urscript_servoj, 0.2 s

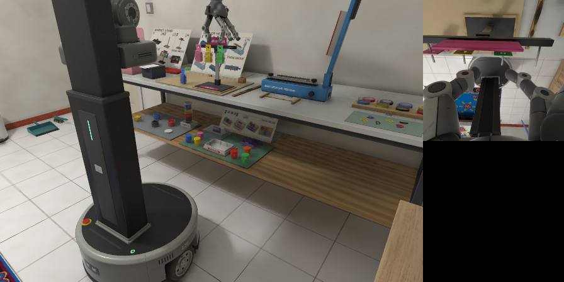R joints -5 24 -21 104 -8 69 57, 554 -102 1051, -7 3 -100, -12 -99 -2, 44, tips 0 -35 176, 30 127 155, 0 32 178, -30 126 155. Torso joints 801. Base. Camera -726 -960 1211, 74 51 -43, 56 -83 -2
servoj([-0.0879, 0.4218, -0.3692, 1.8065, -0.1443, 1.2062, 0.9925])
rq_move(182)
set_thumb([0.000, -0.035, 0.176])
set_index([0.030, 0.127, 0.155])
set_middle([0.000, 0.032, 0.178])
set_ring([-0.030, 0.126, 0.155])
set_torso([0.801])
set_base([0.000, 0.000, 0.0000])

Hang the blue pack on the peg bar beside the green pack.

servoj([-0.1728, 0.3353, -0.3676, 1.9571, -0.0979, 1.0967, 1.1478])
